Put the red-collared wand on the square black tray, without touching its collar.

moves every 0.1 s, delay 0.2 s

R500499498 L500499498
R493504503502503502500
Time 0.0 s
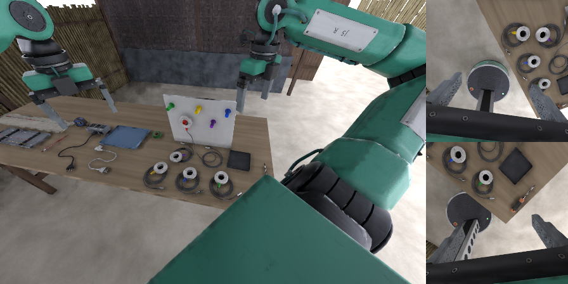C544 R531558351501600500576500565110e619525332 L413558333499600499576501565110e378518248

R483513511505508506500
R475520517507511508500
R471523520508513510500
R469524521508514511500
R468525521509514511500
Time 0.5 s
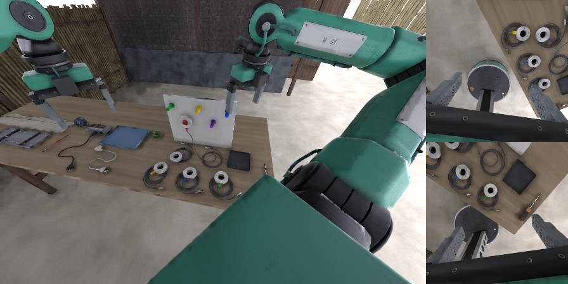C545 R522565358491599509585503553110e617524334 L413558333499600499576501565110e378518248

R468524521509514511500
R468523521509514511500
R468524521509514511500
R469524520509514511500
R469523520509514511500
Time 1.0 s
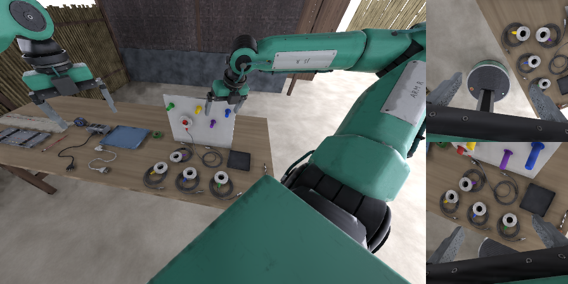C544 R505579371478593528594513531110e608517339 L413558333499600499576501565110e378518248

R469523521508514511500
R468523521508514511500e463493523
R469524521509514511500e461499525
R470524521509514511500
R471523522509514512500
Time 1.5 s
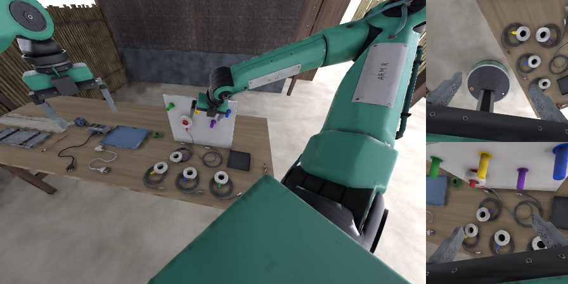C545 R488592383471582549595529508110e590511349 L413558333499600499576501565110e378518248

R471523522509514512500
R472523523509514511500
R472523524509514511500
R473523524509514511500
R476522524509513510500
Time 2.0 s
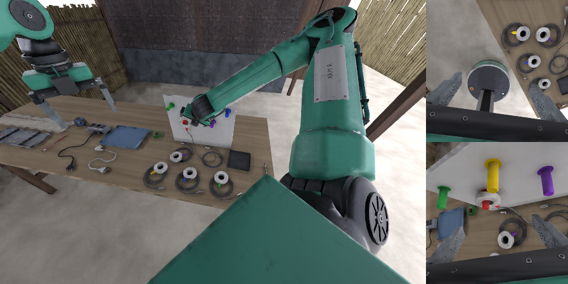C545 R473605396472567568588547490110e567517361 L414558333499600499576501565110e378518248

R480520523508512509500
R484516520506509508500
R488513516504506505500e479519508
R493508510
hold
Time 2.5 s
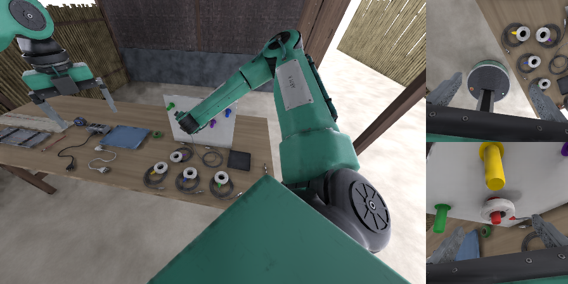C545 R464616407477555580577561481110e550528368 L414558333499600499576501565110e378518248

hold
hold
R500498499
hold
R499497499
R500497498
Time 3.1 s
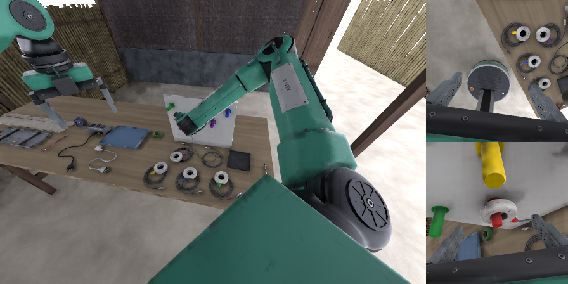C545 R463617409477554581577561481110e549530368 L414558333499600499576501565110e378518248

hold
hold
hold
R499505508500500500484
R498512517e486502501
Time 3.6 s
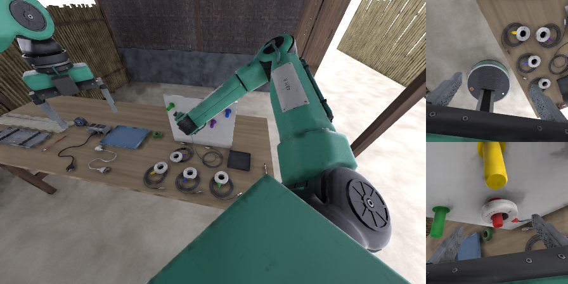C545 R463617409477554581577561481110e549529368 L414558333499600499576501565110e378518248

R498513519e482499500
R498510515e481497499
R498507511e483498499
R498504508e485499499
R499501504500501500500
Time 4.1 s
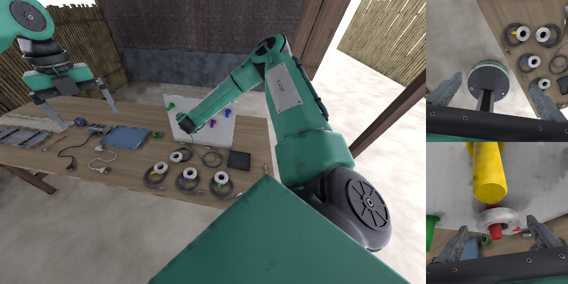C545 R462623417477554581577561481094e542529368 L414558333499600499576501565110e378518248

R500500500
hold
hold
hold
hold
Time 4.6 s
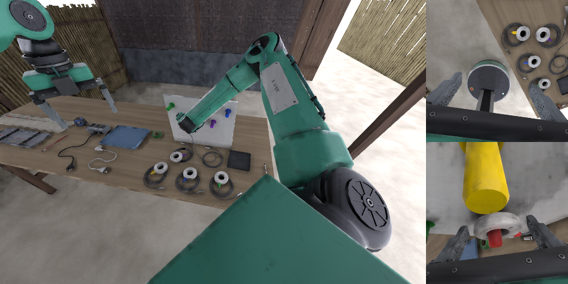C545 R462624419478554581577561480094e540528368 L414558333499600499576501565110e378518248

R500499498
R500500497
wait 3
R500499500500500500488
R499500501
hold
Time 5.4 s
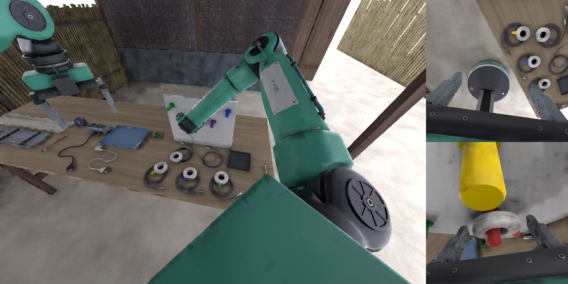C545 R462624419478555581577561480083e540529368 L414558333499600499576501565110e378518248

hold
hold
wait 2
R501498498501500500460
R500498499501500500460
R500499499500500500460
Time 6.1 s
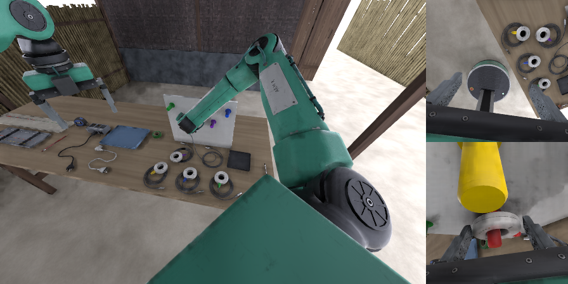C545 R461624419478554581577561480074e540529368 L414558333499600499576501565110e378518248

R500499498500500500490
R500499498500500500490
R500499499500500500490
R500498499
R500497499
R499496494
R498495485
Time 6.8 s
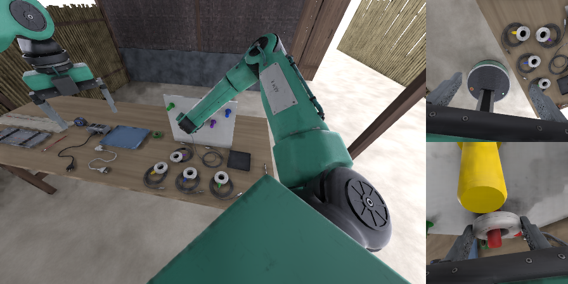C545 R461624419478554581577561480074e540529368 L414558333499600499576501565110e378518248

R496495475
R494495467
R499498465498501501500
R509503465495504504500
R519508469492507508500
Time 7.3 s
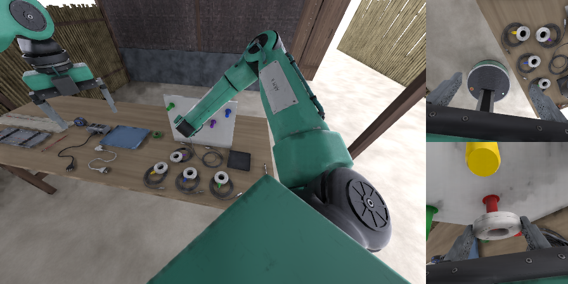C545 R460623408478554581576561480074e538526367 L414558333499600499576501565110e378518248

R525510475490509510500
R529510479489510511500
R530509481488510512500
R530509484488510512500e535507499
R531509486488510512500e527498495
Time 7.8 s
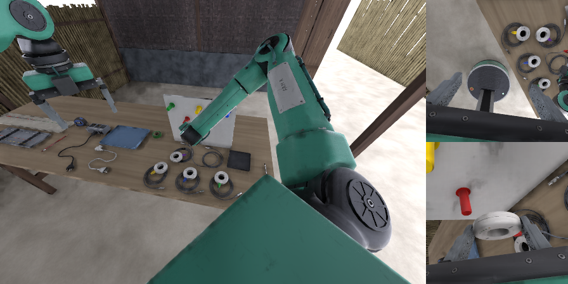C545 R471628394479564574561567459074e553530368 L414558333499600499576501565110e378518248

R531510487488510511500e525493494
R532510488488510511500e531498493
R533510490488510511500e534500492
R533511492489510511500e539506491
R534511493489510511500e546514488
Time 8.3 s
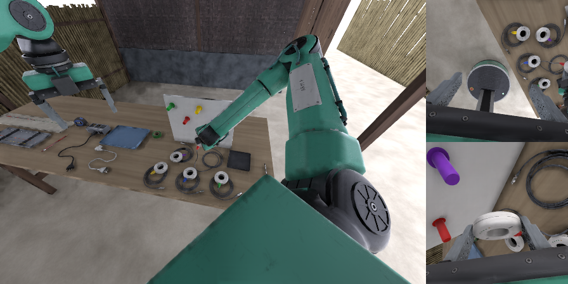C545 R488634388477575562536566434074e571529365 L414558333499600499576501565110e378518248

R534511494488510512500
R533511495488510512500
R533511496489510511500
R531511497489510511500e551534471
R528510498490509510500e550539467
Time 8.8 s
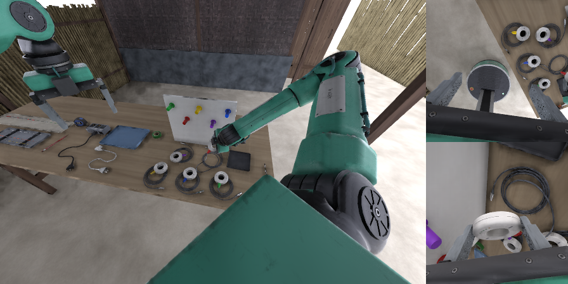C545 R506641385470582549509554416074e600541355 L413558333499600499576501565110e378518248

R527509499491508509500
R524509499492507509500e544571452
R522511498492507509500e532561455
R525512498492508508500e521542461
R526513500490509509500e517530465
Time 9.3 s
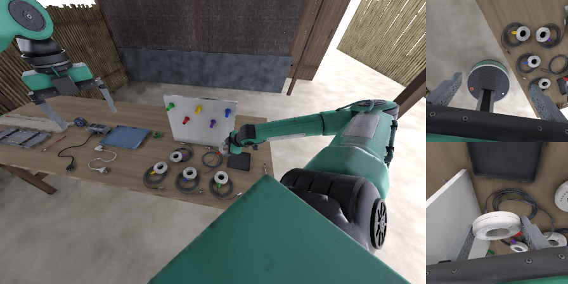C545 R520647385462584539487537408074e624572332 L413558333499600499576501565110e377518248

R529515501489509511500e514520468
R530517503489510512500e511521469
R529519503489510511500e507527469
R524521503490509510500e502525477 L500499498
R518521502491508509500e500515487
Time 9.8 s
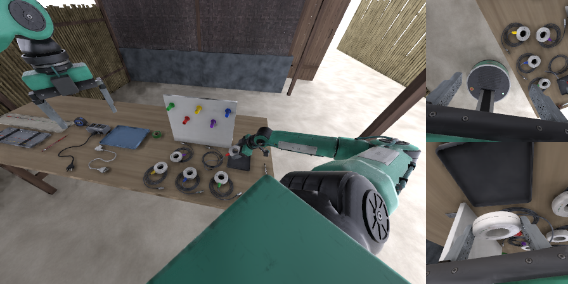C544 R534656386452582530466514407074e632587313 L413558333499600499576501565110e378518248

R512519501495505505500e499508496
R507515500
R503508499
R501501499500500500500
hold
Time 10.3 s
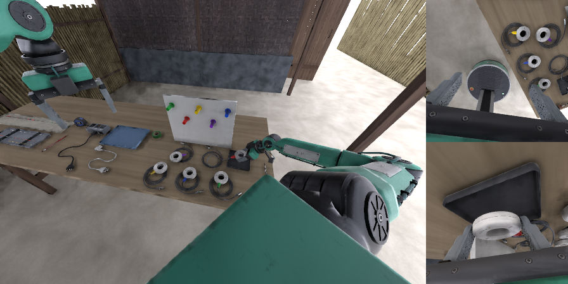C545 R542666387446580526457500410074e632592309 L413558333499600499576501565110e377518248

hold
hold
hold
R499498499
hold
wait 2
